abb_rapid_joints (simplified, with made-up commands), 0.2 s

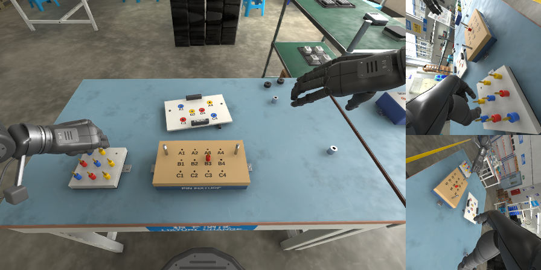R joints 96 77 -66 118 107 -67 -47, 447 -269 1004, 42 -7 -91, 16 99 0, 96, tips 15 -12 123, 21 106 124, 4 106 125, -13 107 122, -28 104 102. L joints 102 88 -102 129 82 -39 -36, 425 297 859, 42 16 -89, -35 94 0, 11, tips 15 -28 124, 15 -65 125, 7 -43 74, -10 -40 66, -22 -39 59. Torso joints 203. Base. Head 0 44. Camera 139 1 1281, 62 0 -79, 0 -100 0
T_ROB_R: MoveAbsJ [96.0,76.9,-66.2,117.6,107.1,-66.7,-46.9], v10, fine, tool0;
T_ROB_R: g_MoveTo 96.0;
T_ROB_R: Set_thumb [15.0,-12.0,123.1];
T_ROB_R: Set_index [21.1,105.7,124.2];
T_ROB_R: Set_middle [4.0,106.3,125.3];
T_ROB_R: Set_ring [-12.5,106.7,121.6];
T_ROB_R: Set_little [-28.1,104.4,102.2];
T_ROB_L: MoveAbsJ [102.0,88.3,-102.2,129.0,82.2,-39.2,-36.2], v10, fine, tool0;
T_ROB_L: g_MoveTo 10.7;
T_ROB_L: Set_thumb [15.1,-28.3,123.9];
T_ROB_L: Set_index [15.3,-65.1,125.3];
T_ROB_L: Set_middle [6.7,-42.9,73.7];
T_ROB_L: Set_ring [-10.3,-39.9,66.0];
T_ROB_L: Set_little [-21.8,-38.7,59.5];
Set_torso [203.3];
Set_base [0.0,0.0,0.0];
Set_head [0.0,44.1];

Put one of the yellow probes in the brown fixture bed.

T_ROB_R: Set_thumb [14.9,-12.0,123.1];
T_ROB_L: MoveAbsJ [99.7,87.7,-103.6,128.6,79.1,-36.4,-35.2], v100, fine, tool0;
T_ROB_L: Set_thumb [15.2,-28.2,123.9];
T_ROB_L: Set_index [15.1,-65.0,125.3];
T_ROB_L: Set_middle [6.7,-43.0,73.9];
T_ROB_L: Set_ring [-10.4,-39.9,65.9];
T_ROB_L: Set_little [-21.5,-38.7,59.5];
Set_base [0.0,0.1,0.0];
